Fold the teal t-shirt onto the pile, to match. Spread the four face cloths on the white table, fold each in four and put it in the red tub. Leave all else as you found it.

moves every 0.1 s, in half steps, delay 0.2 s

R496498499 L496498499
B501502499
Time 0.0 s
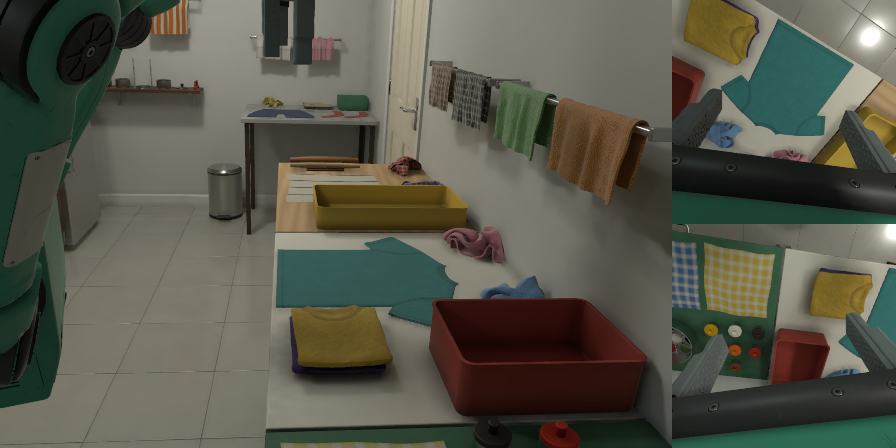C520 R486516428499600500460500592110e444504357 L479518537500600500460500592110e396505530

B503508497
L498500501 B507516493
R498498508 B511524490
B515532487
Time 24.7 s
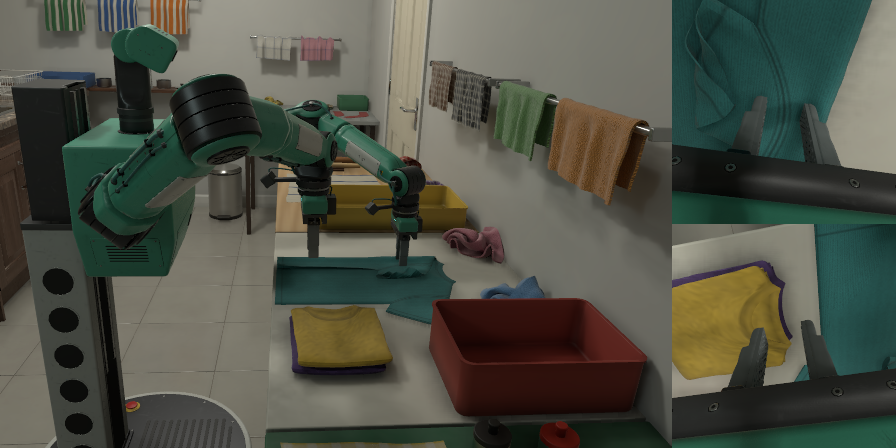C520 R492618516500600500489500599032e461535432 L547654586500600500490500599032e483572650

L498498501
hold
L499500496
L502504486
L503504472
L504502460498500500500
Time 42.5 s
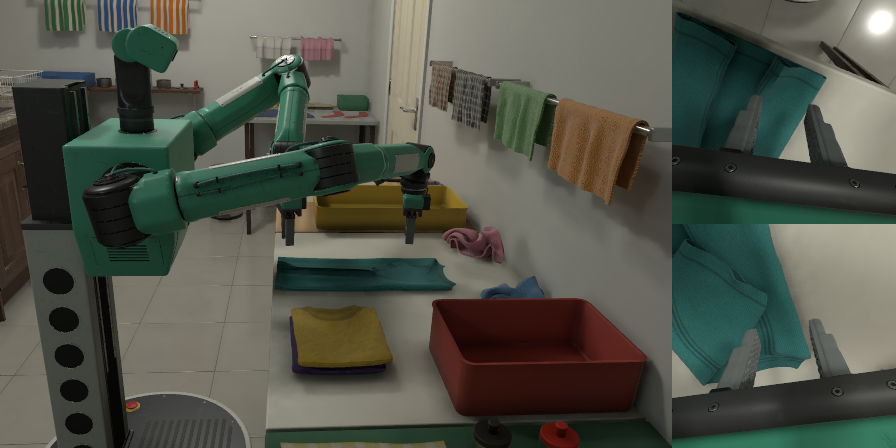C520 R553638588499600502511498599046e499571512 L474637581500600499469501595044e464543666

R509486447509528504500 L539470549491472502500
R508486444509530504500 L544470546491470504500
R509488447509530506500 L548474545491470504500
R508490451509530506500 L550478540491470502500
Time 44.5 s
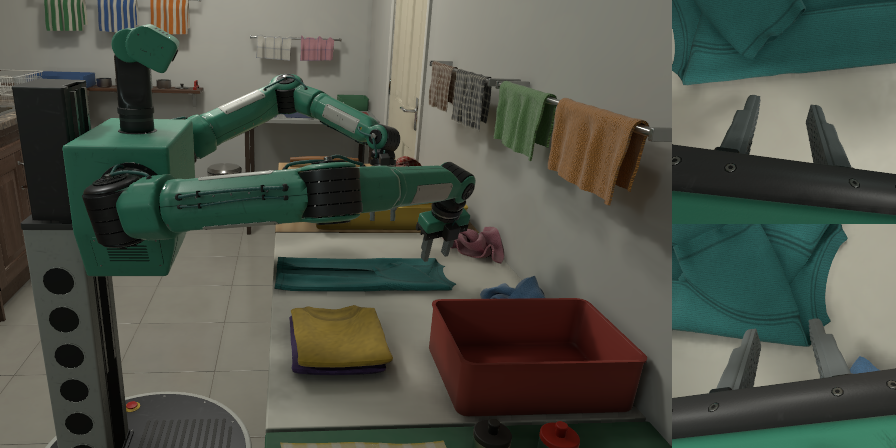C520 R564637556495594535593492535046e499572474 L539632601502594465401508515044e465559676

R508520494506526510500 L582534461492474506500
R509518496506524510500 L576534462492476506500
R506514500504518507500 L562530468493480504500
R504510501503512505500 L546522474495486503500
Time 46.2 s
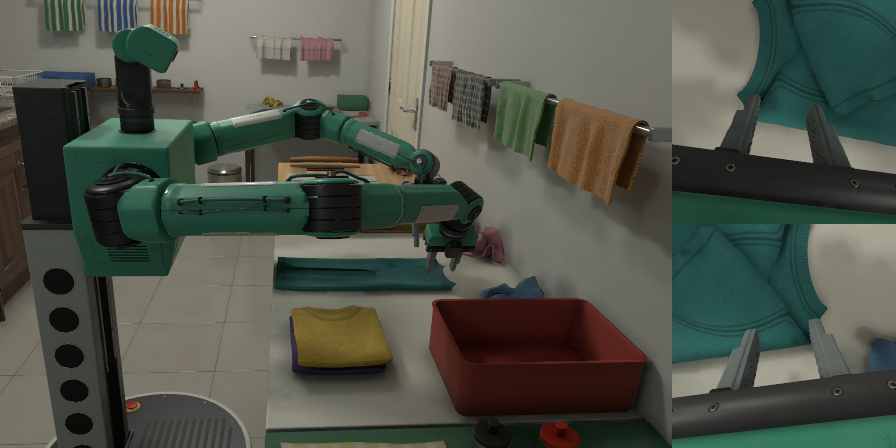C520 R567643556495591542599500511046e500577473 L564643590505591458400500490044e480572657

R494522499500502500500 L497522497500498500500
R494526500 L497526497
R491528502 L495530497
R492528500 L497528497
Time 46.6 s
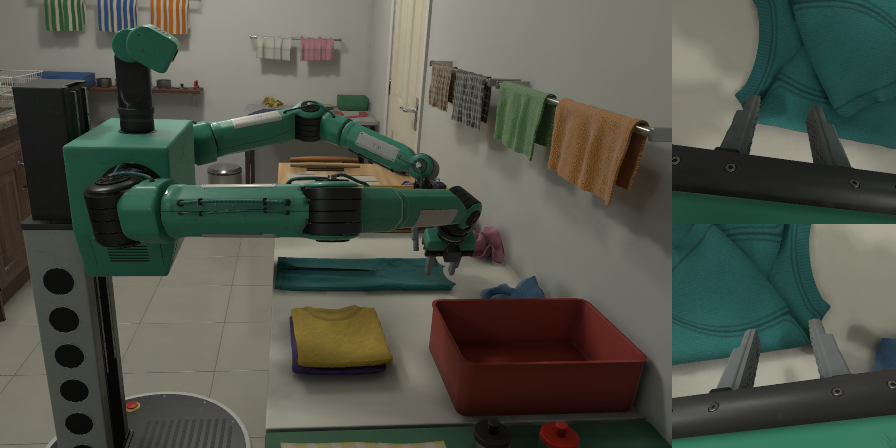C520 R566648556496591542600500510046e500579472 L564648590505591458401500489044e481574657

R494522500 L497522497
R496516499 L496516499
R496508501500500498497
hold
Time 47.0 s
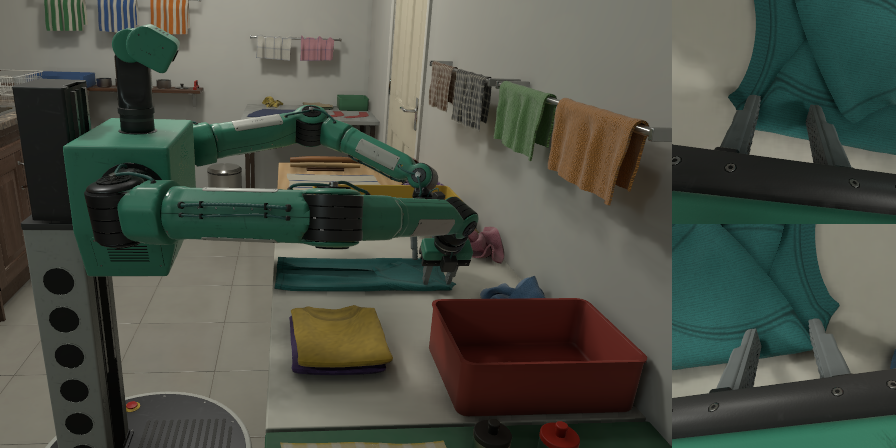C520 R566653556496591542600500510046e500582472 L563653590505591458401500489044e481577657

hold
hold
L498498500
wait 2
L498500500
R498500501 L499502498
R498504501 L499504498
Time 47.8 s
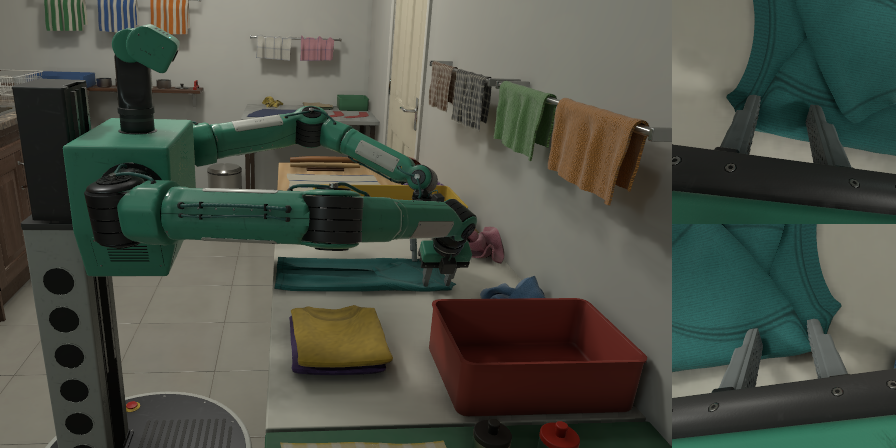C520 R565653556496591542600500510043e500582472 L563653590505591458401500489044e481577657

R498506501 L499504498
R498504501 L497504495
R497502503 L497504495
R497504503 L499504498
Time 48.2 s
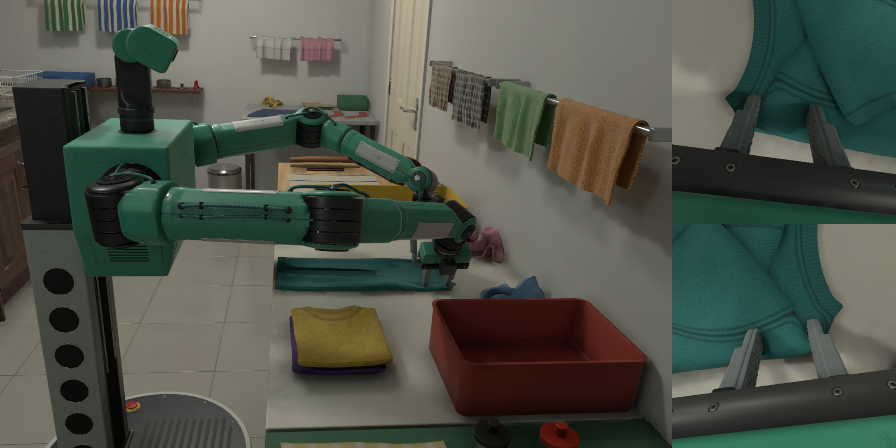C520 R565655556496591542600500510043e500583472 L563655589505591458401500489044e482578656

L499504498
L499506498
L499504498
hold
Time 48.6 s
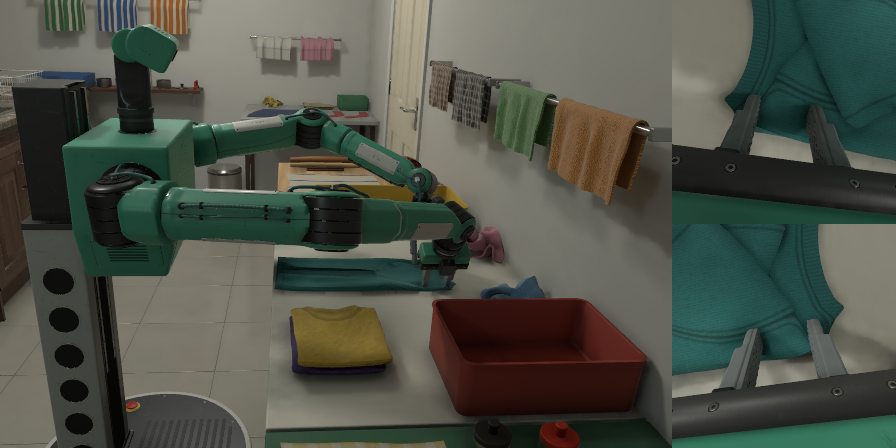C520 R565655557496591542600500510043e500583473 L563655589505591458401500489044e482579656

hold
R498504501500500500493 L499504498500500500493
L499506498
R498504501500500500493 L498506500500500500493
R500504500500500500493
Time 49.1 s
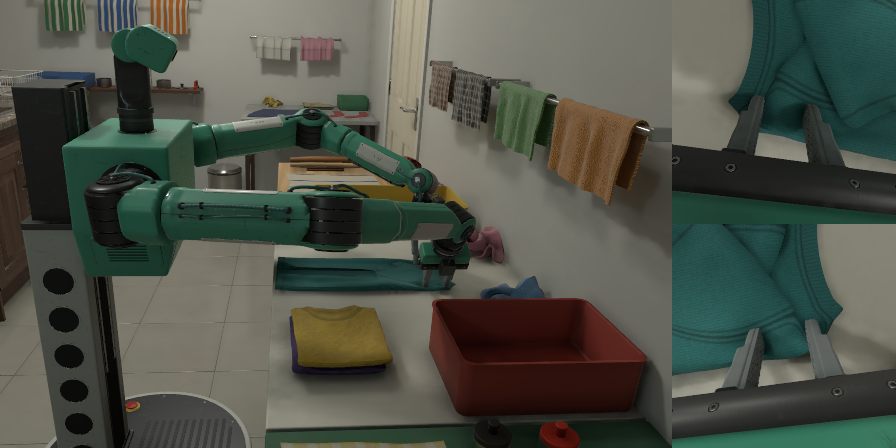C520 R565655557496591542600500510036e500583473 L563655588505591458401500489037e482579656

R500504500500500500493 L498506500500500500493
R500504500500500500493
R500504500500500498493 L498506500502500500493
R500504500500500498493
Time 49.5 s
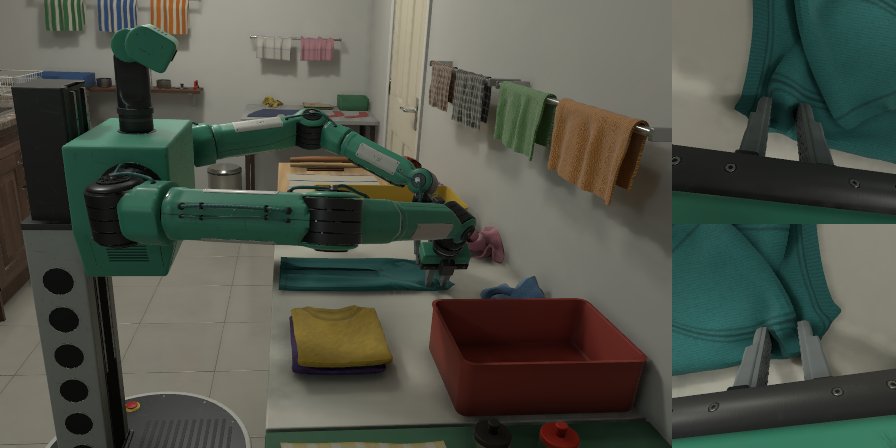C520 R565655557495591542599500510022e500584473 L563655588505590458401500489023e482579656

R499506498500500500493 L498506500500500500493
R498506500500500500494
R500504500498502500495 L498506500500500500496
hold
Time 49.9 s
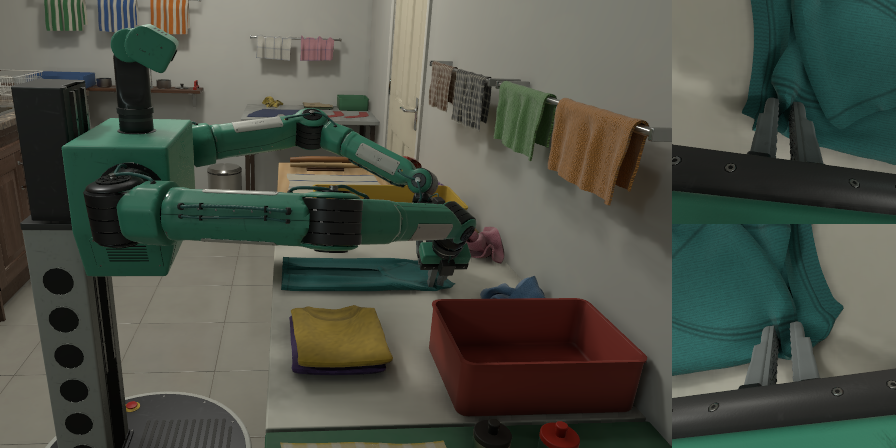C520 R565655557496590543599500510011e500584473 L563655588505590458401500489011e482579655

R499506498500500500497 L498508500502500500497
hold
L498506501500500500500
hold
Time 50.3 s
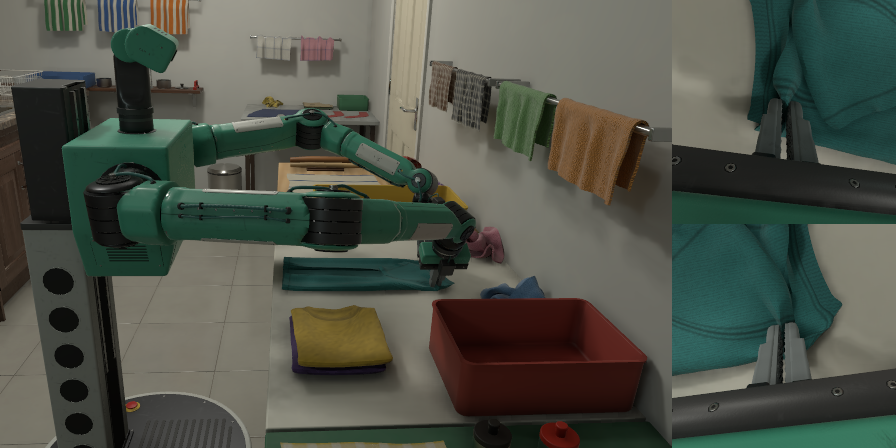C520 R565655557496590543600500510004e500584473 L563655588504591458401500489006e482579655

R498506500498500500497
R499506498498500500504 L498508500502500500504
hold
hold
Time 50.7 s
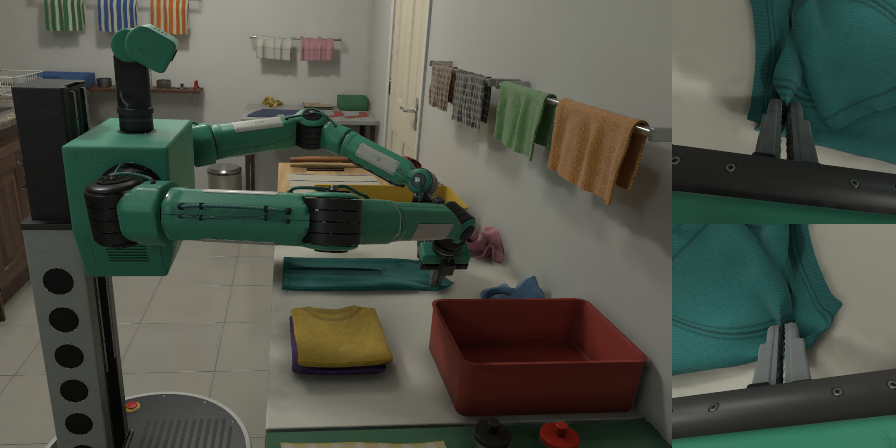C520 R565655557496590542599500510004e500584473 L563655588505590458401500490006e482579655

L498506501
hold
R500506500
L498508500
hold
R499506498
hold
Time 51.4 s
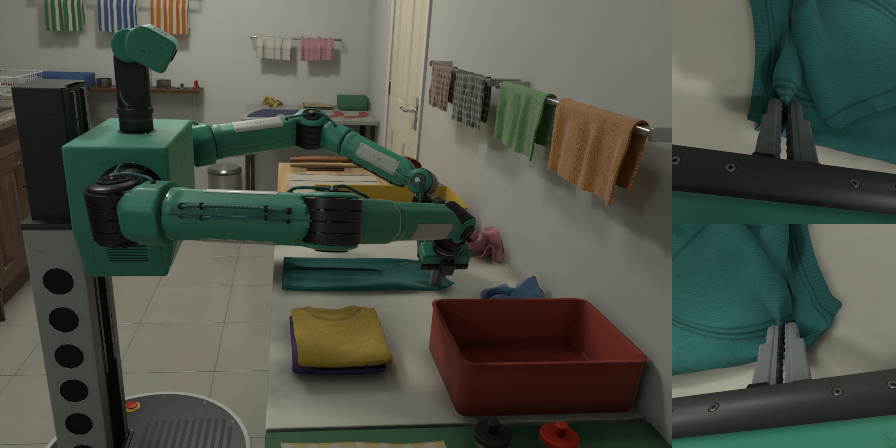C520 R565655557496591542599500510004e500584473 L563655588505591458401500490006e482579655

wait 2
R497494497 L496496501500500498500
R494482499500500498500 L490482499
R488464497501500496500 L484464498501500496500
R482450497500500494500 L476450498
R476444496500500494500 L469444498500500494500
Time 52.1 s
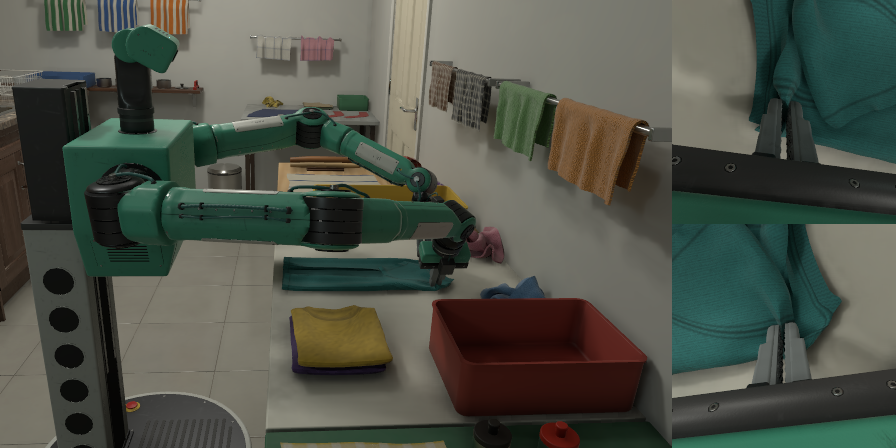C520 R565653557496590542599499510004e500581471 L562653588505591458401501490006e481576657

R474446497500500494500 L468444498500500494500
R470448496501500494500 L465448499500500494500
R464450497501500494500 L459452498501500494500
R455452497500500494500 L455454499501500494500e476458521
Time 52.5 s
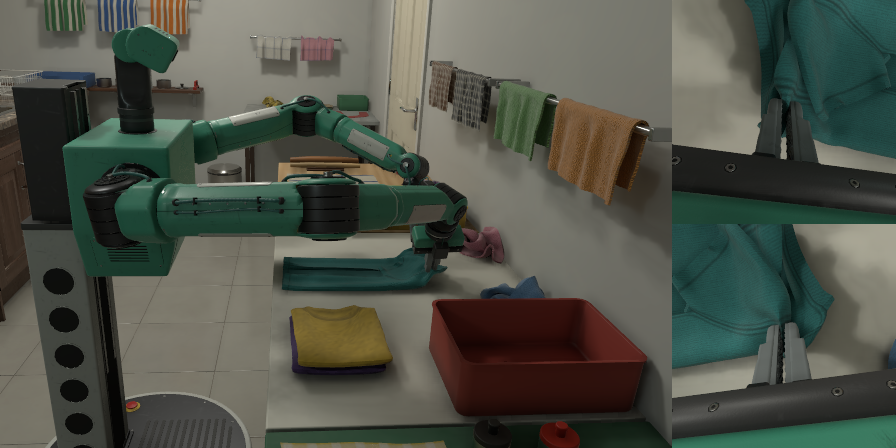C520 R560642557501591542599494510004e497573465 L557642588510590458401506489006e476567664

R449454497500500494500 L449454497500502494500
R447458497502500492500e480462472 L447458499500502492500
R445464498502500492500 L445464496502500492500
R443470496500500494500 L443470496502500492500
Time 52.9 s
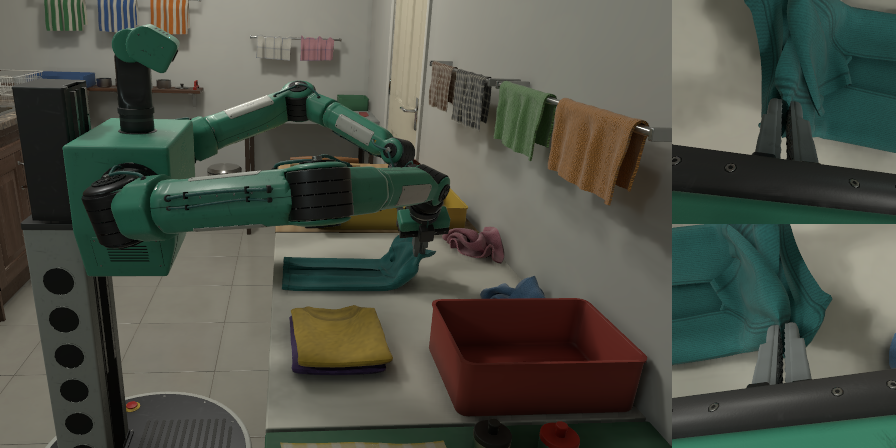C520 R551632556505590543599489510004e493565458 L547632587514590459401511490006e469558670

R441476495500500492500 L443474498502500492500
R439478495500500492500 L441478497500500492500
R439480497500500492500 L439480497500500492500e468470519
R441484495502500492500 L441486495500500492500e471470515
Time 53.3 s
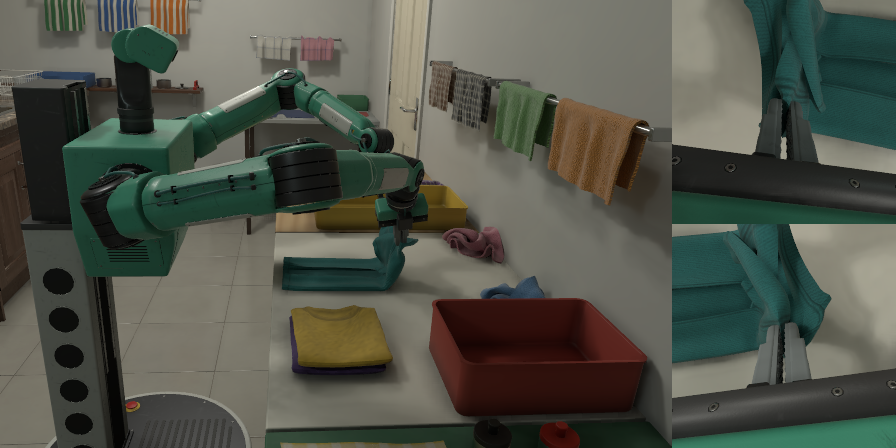C520 R539626555511589543598483510004e488558451 L535626587520589460402517490006e462551675

R445488496502500492500 L445488496501500494500e474474512
R455492497500500494500 L453492496501500494500e479482509
R466496497499500496500 L466496497e486488507
R480498499 L482498499
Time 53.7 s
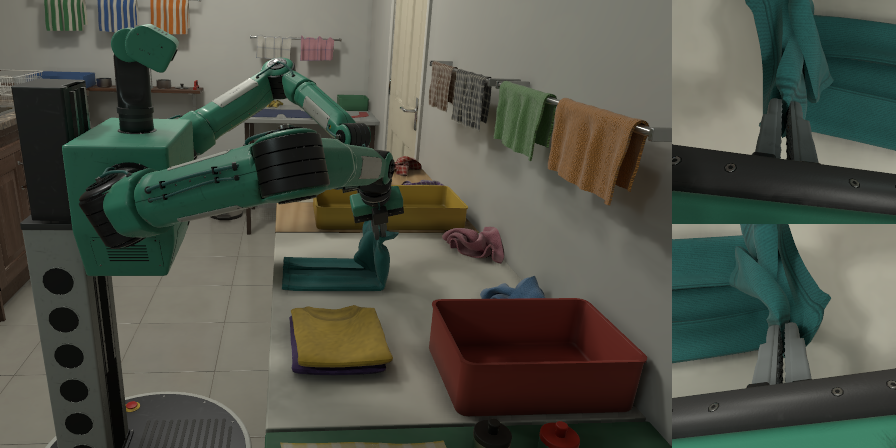C520 R527623555516588544597477509004e483552447 L524623586525588460403522490006e455544678

hold
hold
hold
L496498499500500498500
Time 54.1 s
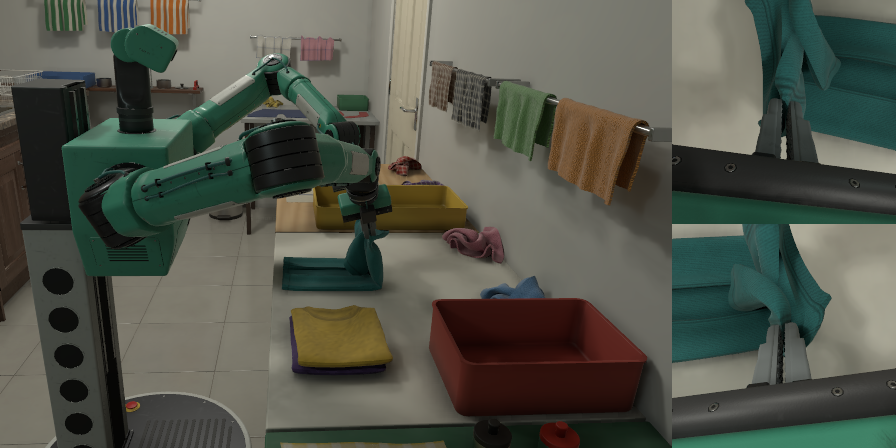C520 R524623555517588544597476510004e482551446 L521623586526588460403523490006e454543679

hold
hold
hold
hold
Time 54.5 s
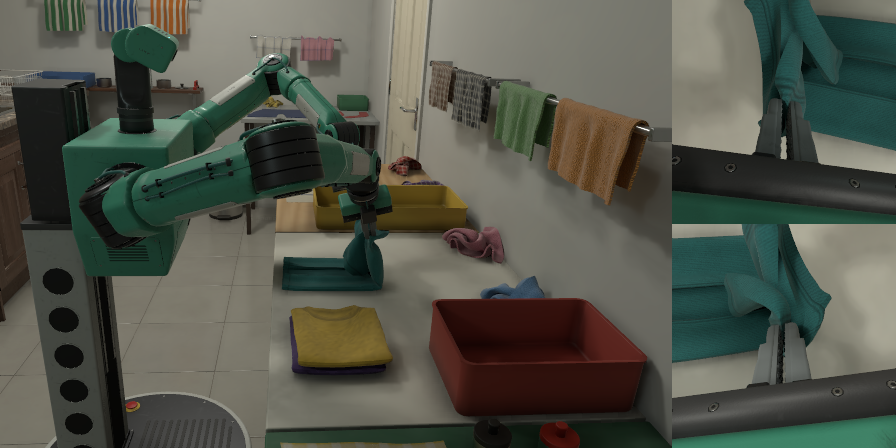C520 R524623555517588544597476510004e482551446 L520623585526588460403524490006e454543679

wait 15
R486502498500500498500 L485502500500500498500
R474506497501500496500 L473506499501500496500
R460510496502500492500 L459510498500500494500
R449516497500500492500 L449514497500502492500e486500513
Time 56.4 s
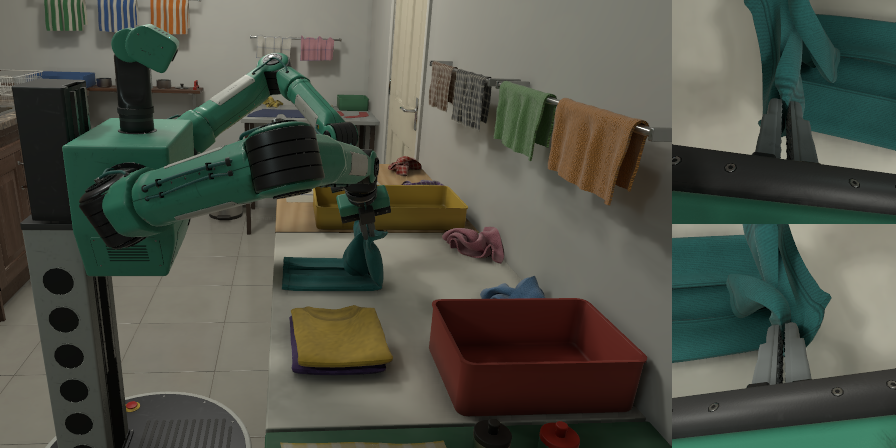C520 R522624554518588544596475509004e482551445 L518624585527588461404525490006e453542679

R443522498500498492500e490484498 L443520498500502492500e490518522
R441524497500498492500 L441524497502500492500e497534528
R441528495500500492500 L443528498502500490500e499528520
R443530496500500492500 L445530498501500490500e497514512
